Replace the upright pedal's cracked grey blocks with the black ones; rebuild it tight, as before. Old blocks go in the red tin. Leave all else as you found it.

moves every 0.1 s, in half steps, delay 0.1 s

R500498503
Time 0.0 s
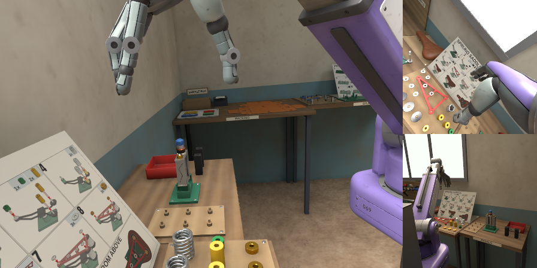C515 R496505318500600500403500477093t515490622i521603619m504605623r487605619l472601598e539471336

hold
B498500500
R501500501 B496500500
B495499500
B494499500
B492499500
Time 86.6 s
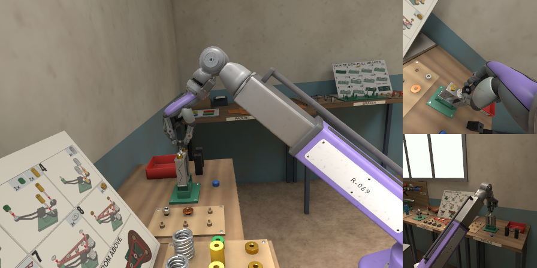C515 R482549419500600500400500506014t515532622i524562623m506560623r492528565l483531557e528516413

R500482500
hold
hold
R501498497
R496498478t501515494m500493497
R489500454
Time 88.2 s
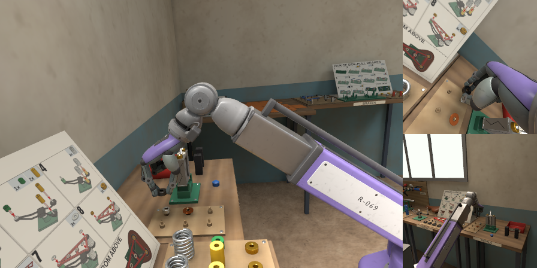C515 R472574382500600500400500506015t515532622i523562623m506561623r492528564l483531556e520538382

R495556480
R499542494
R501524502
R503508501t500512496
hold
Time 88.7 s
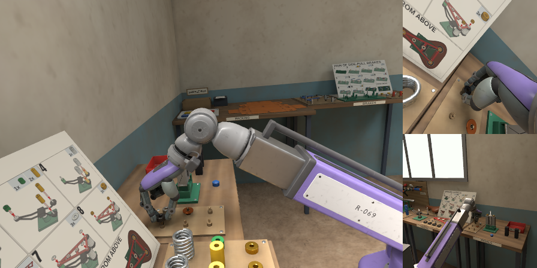C515 R471584379500600500400500506015t515532622i523562623m506561623r492528564l483531556e521546380

hold
hold
R501500502
R500502500
R500506500
R500508500
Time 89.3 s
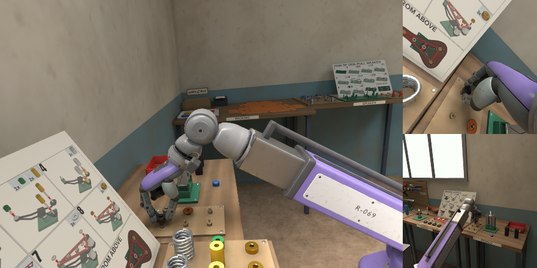C515 R471584379500600500400500506015t514532622i523562623m506561623r492528564l483531556e521547380

R501510502
R501510502
hold
R502502499
hold
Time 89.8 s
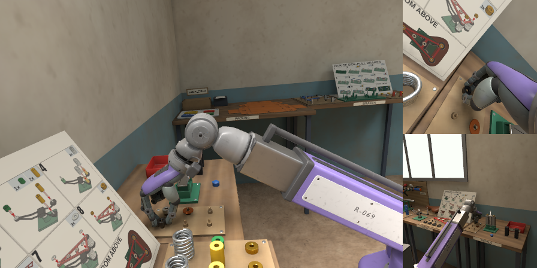C515 R471586379500600500400500506015t514532622i523562623m506561623r492528564l483531556e521549380

hold
R501500502
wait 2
Rt500506498i500496499m500497499
Rt500499500i499500500m500501500r500501500
Ri500501500r500501500
Ri500501500m500501500r500499500
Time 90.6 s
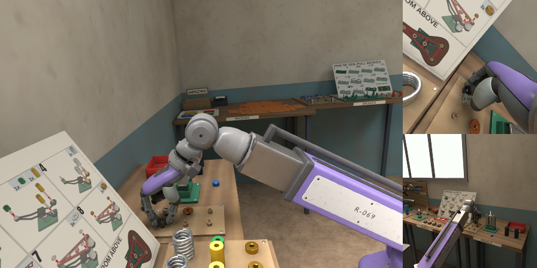C515 R471586379500600500400500506017t514530622i523563623m506561623r492529564l483531556e521549380

Rt500499500i500501500m500501500r500499500
Ri500501500m500502500
Rt500495500i500505500m500505500
Rt500494500i500508500m500509500r500500503l500500502
Rt501495500i500506500m500507500r499502507l500500508
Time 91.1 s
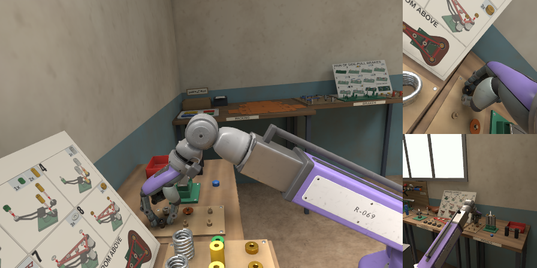C515 R471586379500600500400500506025t514527622i523567623m506566623r492528565l483531556e521549380

Rt501498500r499502507l499501511
Rm501501500l499500506
Rr500501503
R501486502r500501503l500501502
R501464502r500501503
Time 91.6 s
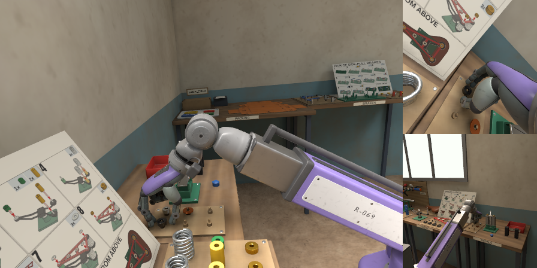C515 R471586379500600500400500506033t515524622i523571623m506571623r492530574l482531565e521548380

R504440512r500501503l500501505
R509422527
R514414547l500500502
R520414564l500500501
R522418576
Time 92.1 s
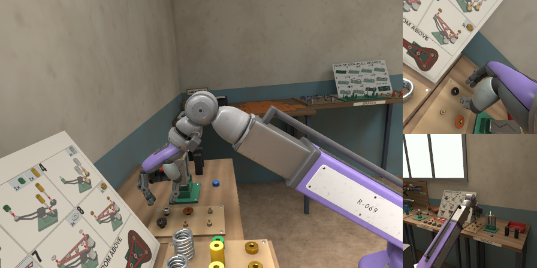C515 R473570385500600500400500506033t515524622i523571623m507571623r492531578l482532570e522533386

R524420580
R524428584
R527440594
R525462595
R524480593
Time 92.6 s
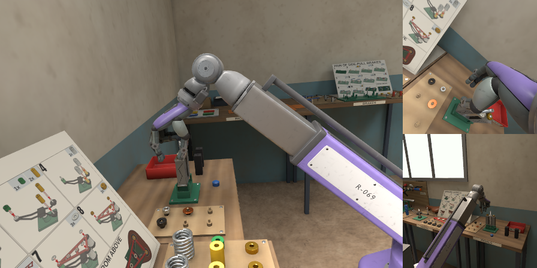C515 R479553406500600500400500506033t515524622i523571623m507571623r492531578l482532570e525519404

R518502572
R511522546
R506534521
R504536507
R501528502
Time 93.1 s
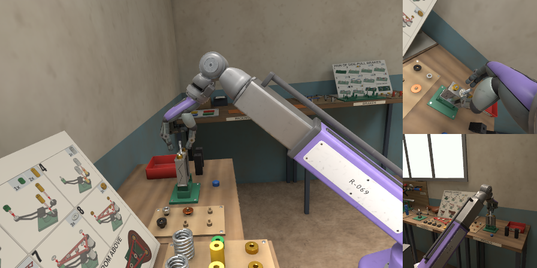C515 R482556419500600500400500506033t515524622i523571623m507571623r492531578l482532570e528523413

hold
hold
hold
Rt500502500m500497500
Rt500506500i501497500m500494500
Rm500494500
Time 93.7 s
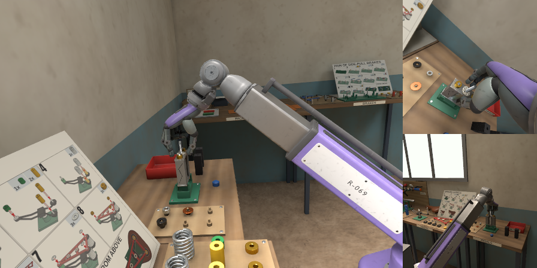C515 R482559419500600500400500506031t515525622i523571623m507570623r492531578l482532570e528525413

Rt500505500i500497500m500494500
Rt500502500i500496500m500494500
Rt500499499m500496499
Ri500496500m500499499
Ri500496500
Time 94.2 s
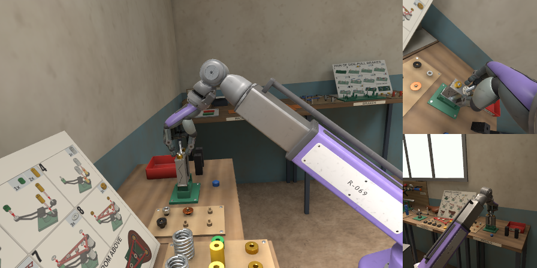C515 R482559419500600500400500506022t515528622i524565623m507563623r492531578l482532570e528525413

Ri500496500
Ri500496500
Rt500503500i499499500m499498500l501500500
Rt501508498i499497499m499496498r500499497l501500498
Rr500499496l501499496
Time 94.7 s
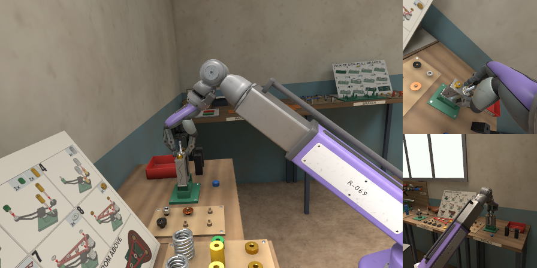C515 R482559419500600500400500506020t515528622i524563623m506563623r492531578l482532570e528525413

Ri499495499m500495499r500499496l501499496
Rt500507498i499494499r500499496l501499496
R502498499m500496499r500499496l502500496
R502498499r500499496l502500496
R500496500i500496499r500499496l501500496
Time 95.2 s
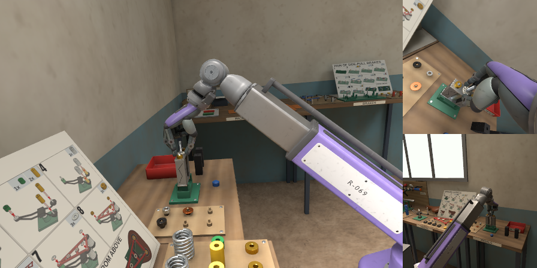C515 R482559419500600500400500506017t515529621i523562623m506561623r492530572l483531563e528524413

R501494502r500499496
R501486502r500499496l500500497
R502476499r500500496
R500464500
R500458500
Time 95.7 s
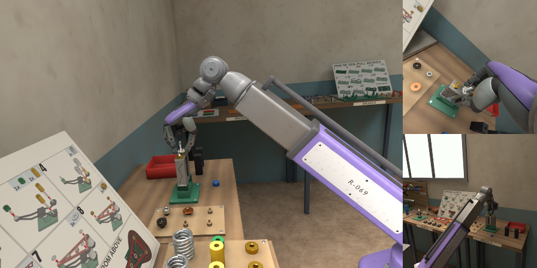C515 R482555419500600500400500506017t515529621i524562623m506561623r492529566l483531558e528521413

R500456500r500500497
R502462499
R500476500
hold
hold
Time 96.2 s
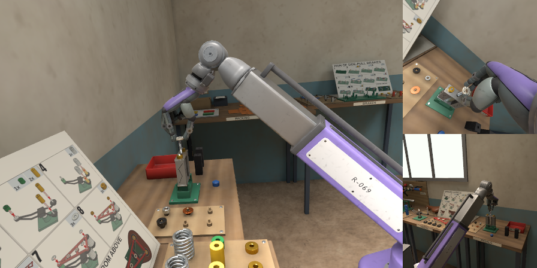C515 R482547419500600500400500506017t515529621i524562623m506561623r492529565l483531557e527514413

hold
R503498479
R504500454
R505506424
R507516410
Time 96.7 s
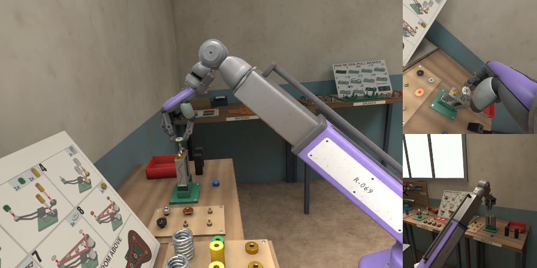C515 R482548411500600500400500506017t515529621i524562623m506561623r492529565l483531557e528515407

R507536407t501509498i499495499
R506558412499500498500t501510498m500496499l501500500
R505574420t501511497i499494499
R505582424
R507584429m500495498
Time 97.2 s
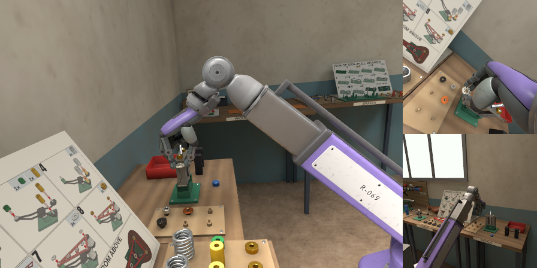C515 R483562390501600500400501506017t514530622i524561623m506561623r492529565l483531557e530528389

R506582432
R505576446
R503570461
R502556481
R501544493t501509497i499496499m500497498r499500498
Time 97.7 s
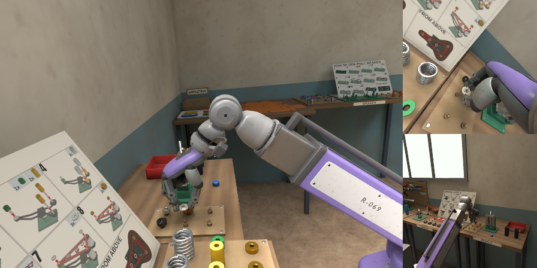C515 R484580378501600500400501506017t514529622i524561623m506561623r492529565l483531557e533544379

R501522502t501508498m500498499
R501508502
Rr500501499l500500501
Ri499497499
hold
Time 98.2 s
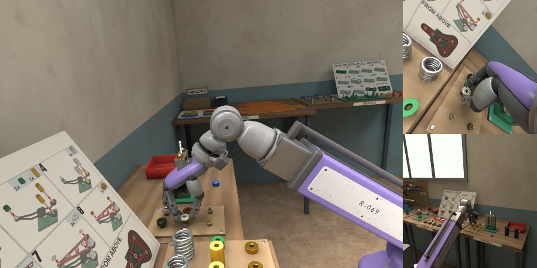C515 R484583378501600500400501506017t514529622i523562623m506561623r492529564l483531557e533547379

R503502501
R503504501501500502500
R501506502
R500506500
R500508500
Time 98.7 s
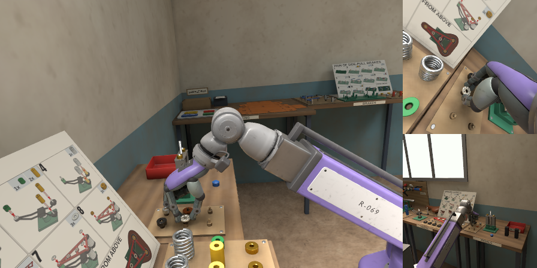C515 R484585378500600500400500506017t514529622i523562623m506561623r492529564l483531557e533548379

R500508500
R501508502
R501508502
hold
R500502500
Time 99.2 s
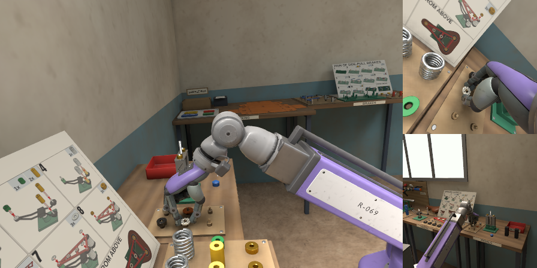C515 R484587378500600500400500506017t514529622i523562623m506561623r492529564l483531557e534550379

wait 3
Rt501506498i500497499m500498499
Rt500502500i500499500m500499500
Rt500499500i500501500m500501500r500501500
Rr500501500
Rt500499500i500501500m500501500r500499500
Rt500499500i500501500m500501500r500499500
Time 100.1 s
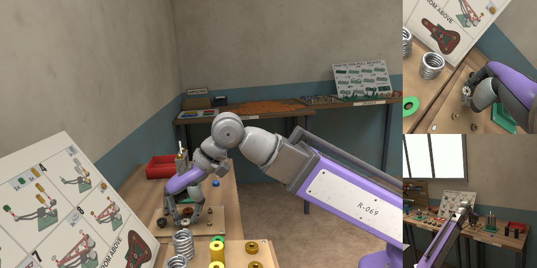C515 R484587378500600500400500506020t514528622i524563623m506562623r493530565l483531557e534550379

Rt500497500i500503500m500503500
Rt500496500i500507500m500507500r500500503l500500502
Rt501497500i500506500r499501505l500500505
Rt501500500r499501505l500500507
R501496502l500501508
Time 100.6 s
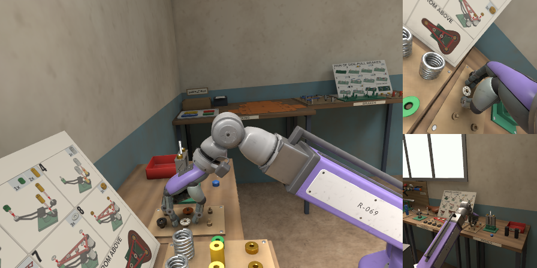C515 R484587378500600500400500506031t515524622i524570623m507569623r492530570l482530562e534550379

R501476502r500501503l500501505
R501452506r500501503l500502504
R499426521r500501503l500502504
R499412538r499501503l500501502
R495410558r499500502l500501502
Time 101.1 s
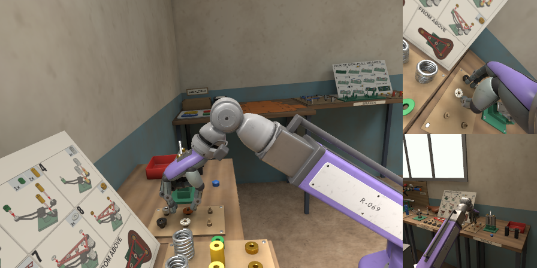C515 R484574382500600500400500506030t515525622i524570623m507570623r492531576l482532568e532539382

R496414573r500500502
R494418583
R496422587r500500501l501500501
R493438595l501500502
R495460598l500500501
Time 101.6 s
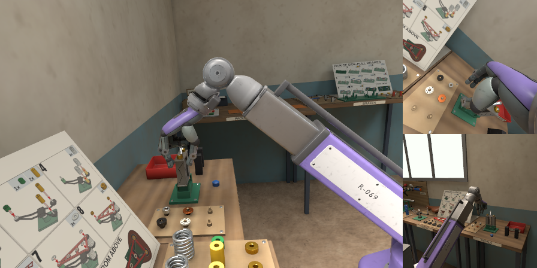C515 R483555401500600500400500506030t515525622i524570623m507570623r491531578l482533570e529522399

R494488588l500500501
R495508572
R497522544
R500528518
R502520504
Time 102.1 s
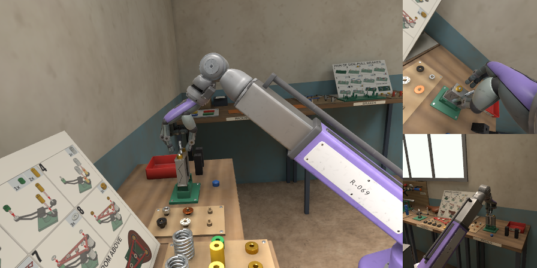C515 R482557416500600500400500506030t515525622i524570623m507570623r491531578l482533570e528523411

hold
hold
R500500500
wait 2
R519498497t500502500i500497500m500498500
R536498491t500501500i500498500m500499500
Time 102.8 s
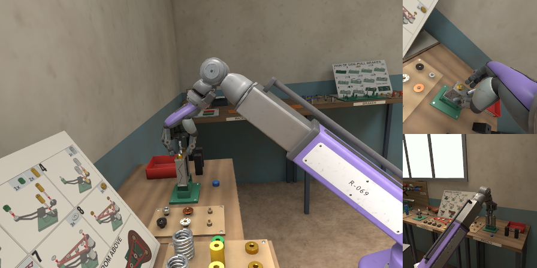C515 R484558416500600500400500506028t515526622i524569623m507569623r491531578l482533570e529524411

R530498461t501506498i500496499m500497499r500499498l501500499
R509500433t501510497i499493499m500494498r500499496l501499496
R484500441t501511497i499487498m499491497r500499496l502499496
R470498475r500499496l502499496
R475498530r500499496l502500496
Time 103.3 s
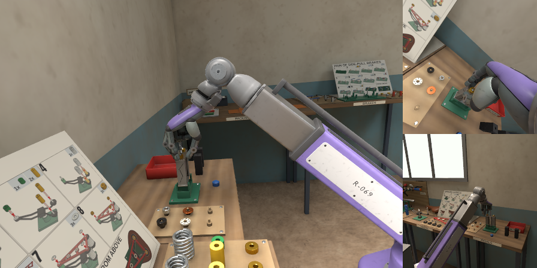C515 R483558407500600501400500506012t516537619i523562622m506565621r491530575l483531566e529524403

R493498566t500502500i500499500r500499496l501499496
R521500556t500502500i500499500m500498500r500499496l501499496
R537500520t499498501i501500500m500501501r500499496l500499496
R530500465t499491503i501504501m501504502r500501503l499501505
R512500434i501502501m500499501r500501505
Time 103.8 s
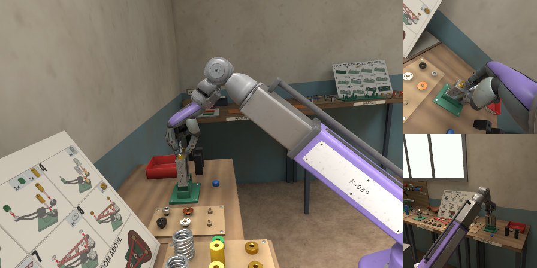C515 R486558414499600500400499506021t516535620i523572623m506570623r492529571l483530561e532524409

R487500437t499494502i501494500
R471498472i500493499r500501503
R475500526i500498499m501491497r500501502l500501502
R494498563m500497499r500501502l500501504
R519498557m500500499
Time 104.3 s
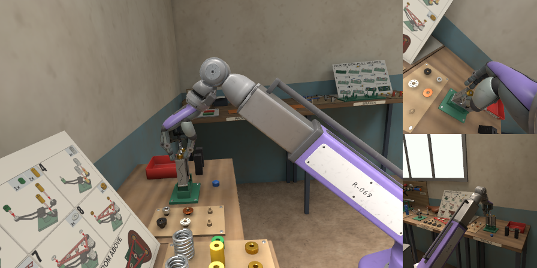C515 R482558413500600500400500506021t515529622i524566623m506565623r492531577l482532568e528524408

R537500520m500501500
R528500466
R509500433i499499500
R485500438m500494499
R471498472i499493500
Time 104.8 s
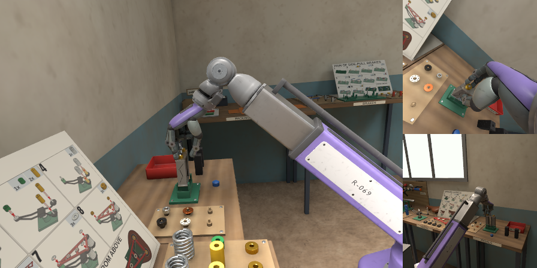C515 R485558408500600501400499506026t515529622i524568623m506573624r492531578l482532570e531524403

R476498528i500498500m500491498
R494498563m500498499
R519500557
R537500520i500502500m500501500
R530498465
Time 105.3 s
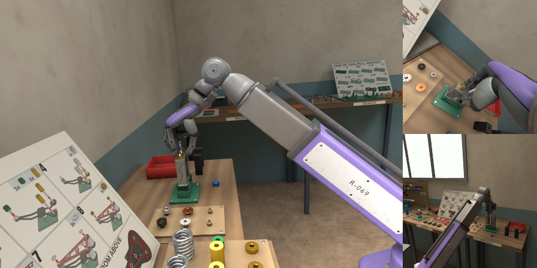C515 R485558416500600500400500506024t515529622i524567623m507569623r492531578l482532570e531524410

R509498433i500502500
R485500438
R469500473i501494499
R475500526i500498500m501491498
R494498563i500498500m500497500
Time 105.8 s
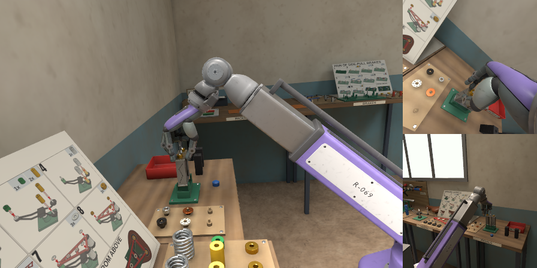C515 R482558411500600500400500506022t515529622i524568623m507565622r492531578l482532570e528524404

R521498556m500500501
R537498520m500501500
R528498466i500501500m500501500
R509500433i500501500
R485500438m499495499
